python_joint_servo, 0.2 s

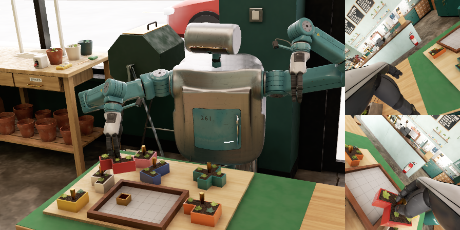R joints 85 63 -52 115 66 -86 43, 544 -304 174, 1 1 -100, 100 3 1, 6, tips 15 36 124, 25 56 126, 6 59 125. L joints 136 71 -66 125 101 -107 56, 383 299 344, 1 0 -100, -100 -1 -1, 96, tips 15 12 123, 21 -106 124, 4 -106 125. Torso joints 210. Base. Camera 1916 227 861, -91 -21 -36, -21 98 -6
right.servo_j([1.488, 1.103, -0.909, 2.006, 1.148, -1.509, 0.759])
right.gripper.move(0.006)
right.move_thumb(0.015, 0.036, 0.124)
right.move_index(0.025, 0.056, 0.126)
right.move_middle(0.006, 0.059, 0.125)
left.servo_j([2.377, 1.237, -1.154, 2.186, 1.761, -1.875, 0.983])
left.gripper.move(0.096)
left.move_thumb(0.015, 0.012, 0.123)
left.move_index(0.021, -0.106, 0.124)
left.move_middle(0.004, -0.106, 0.125)
torso.move(0.210)
base.move(0.000, 0.000, 0.000)

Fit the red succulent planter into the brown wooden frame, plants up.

right.servo_j([1.558, 0.875, -0.983, 1.849, 0.932, -1.674, 1.003])
right.gripper.move(0.000)
right.move_thumb(0.019, 0.055, 0.117)
right.move_index(0.022, 0.047, 0.122)
right.move_middle(0.006, 0.051, 0.121)
left.servo_j([2.377, 1.237, -1.153, 2.186, 1.763, -1.875, 0.983])
